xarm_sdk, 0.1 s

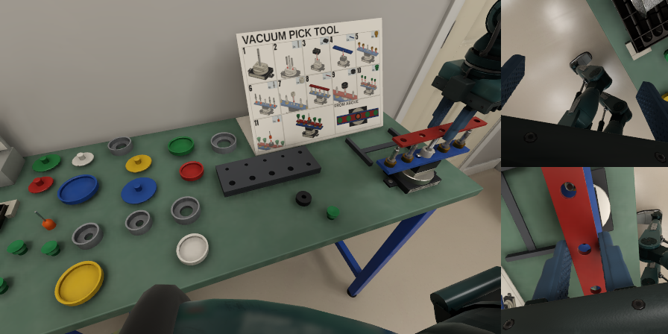R 377 -532 149, 0 0 -100, -100 -1 0, 28. L 252 479 217, 1 1 -100, 70 -71 0, 110. Base. Head -18 45. Camera 107 -25 453, 67 -22 -71, -31 -95 0
right.set_servo_cartesian([377.1, -531.6, 149.2, -179.8, -0.1, -89.4])
right.set_gripper_position(214)
left.set_servo_cartesian([252.1, 478.7, 217.1, 179.9, -0.6, 44.6])
left.set_gripper_position(850)
base.move(0.0, 0.0, 0.0)
head.move(-18.0, 45.1)

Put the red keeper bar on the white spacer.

right.set_servo_cartesian([377.1, -531.6, 147.2, -179.8, -0.1, -89.4])
right.set_gripper_position(5)
left.set_servo_cartesian([252.0, 478.8, 217.0, 179.9, -0.6, 44.6])
base.move(-0.1, 0.1, 0.0)
head.move(-17.9, 45.1)
